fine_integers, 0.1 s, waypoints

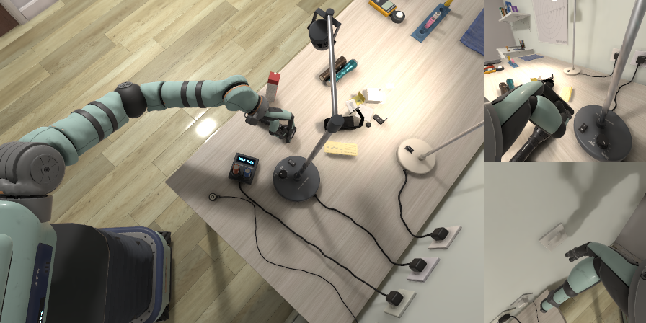R 594 -248 1021, 78 25 -57, -14 -82 -55, 81, tips 13 -10 103, 18 89 104, 3 90 105. L 693 362 758, 26 -64 -73, -93 -36 -2, 0, tips 18 -37 68, 15 -39 104, 5 -36 62. Camera 541 48 1546, 3 31 -95, 100 -5 1
59373,-24846,102055,-23838,5165,-11093,8060,1260,-1036,10329,1782,8901,10427,339,8964,10527,69262,36151,75824,21361,-14735,8699,0,1799,-3700,6781,1482,-3918,10429,480,-3627,6248

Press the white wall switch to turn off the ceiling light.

59394,-24863,101883,-23990,5546,-10962,8060,1258,-1031,10331,1785,8896,10429,337,8961,10529,69242,36208,75894,21274,-14706,8774,0,1829,-3726,6723,1463,-3982,10533,481,-3716,6221
